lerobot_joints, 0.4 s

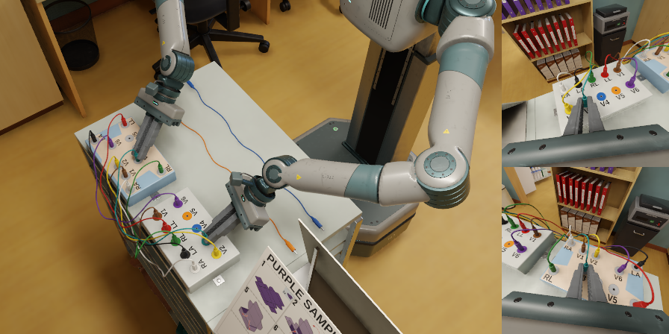R joints 82 32 -104 93 38 -48 71, 804 -120 67, 68 19 -71, 27 -96 0, 11. L joints 83 41 -105 97 38 -44 68, 789 199 66, 68 -18 -71, -26 -97 0, 11. Torso joints 740. Base. Camera 1055 734 1241, -33 -45 -83, -81 59 0
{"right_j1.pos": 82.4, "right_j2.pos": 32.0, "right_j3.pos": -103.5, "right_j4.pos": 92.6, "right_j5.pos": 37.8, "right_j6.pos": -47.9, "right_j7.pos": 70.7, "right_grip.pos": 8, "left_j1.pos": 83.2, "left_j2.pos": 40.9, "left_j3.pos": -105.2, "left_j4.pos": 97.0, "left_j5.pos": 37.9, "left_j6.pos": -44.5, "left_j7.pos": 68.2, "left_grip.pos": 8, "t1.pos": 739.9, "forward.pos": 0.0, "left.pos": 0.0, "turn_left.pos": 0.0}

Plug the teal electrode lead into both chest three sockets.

{"right_j1.pos": 82.5, "right_j2.pos": 32.0, "right_j3.pos": -103.5, "right_j4.pos": 92.5, "right_j5.pos": 38.1, "right_j6.pos": -47.8, "right_j7.pos": 70.4, "right_grip.pos": 17, "left_j1.pos": 83.3, "left_j2.pos": 40.9, "left_j3.pos": -105.2, "left_j4.pos": 96.8, "left_j5.pos": 38.3, "left_j6.pos": -44.3, "left_j7.pos": 67.9, "left_grip.pos": 17, "t1.pos": 740.5, "forward.pos": -0.1, "left.pos": 0.0, "turn_left.pos": 0.0}
